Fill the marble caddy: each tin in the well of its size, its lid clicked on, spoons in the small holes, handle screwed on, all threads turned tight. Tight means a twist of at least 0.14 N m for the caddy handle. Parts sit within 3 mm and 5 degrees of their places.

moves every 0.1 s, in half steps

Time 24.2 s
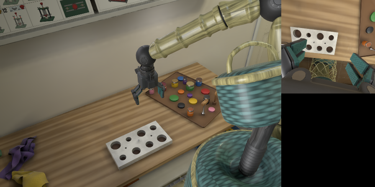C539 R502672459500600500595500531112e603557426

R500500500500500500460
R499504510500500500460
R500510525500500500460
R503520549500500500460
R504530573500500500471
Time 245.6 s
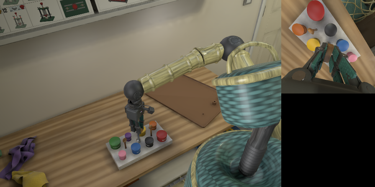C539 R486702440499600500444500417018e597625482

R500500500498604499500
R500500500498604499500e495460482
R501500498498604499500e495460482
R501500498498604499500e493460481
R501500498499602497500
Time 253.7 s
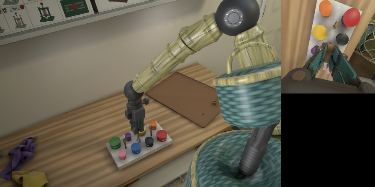C539 R486702440499600499548500412018e568560412

hold
R500500500500500500500
hold
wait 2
R500500500500500500522
hold
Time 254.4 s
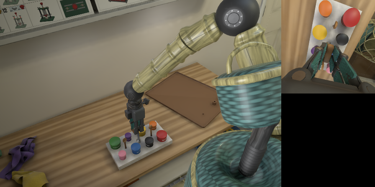C539 R486702440499600499548500412028e568560412

hold
hold
R502496494501500498530
R506488483
R510474468
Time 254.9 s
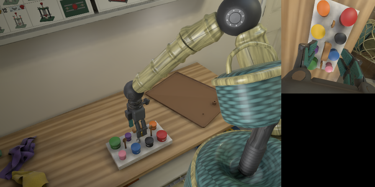C539 R486700438500600499548500412070e568559410

R515456452
R521444442e542466455
R521442440e546466454
R519452447e540474460
R512468462e528484473
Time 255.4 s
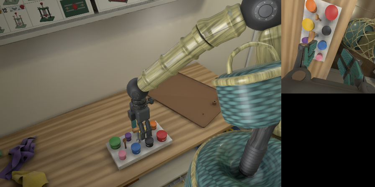C539 R491687423499600500548500412070e578551398

R508484475e515492486
Re506496496
R501498498
hold
hold
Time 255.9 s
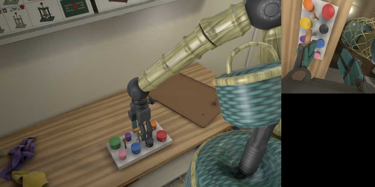C539 R492685421499600499548500412070e580549396

hold
hold
hold
hold
hold
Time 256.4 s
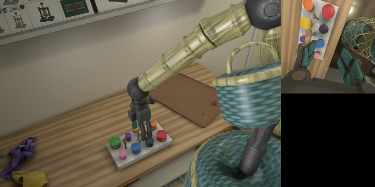C539 R492685421499600499548500412070e580549396

done
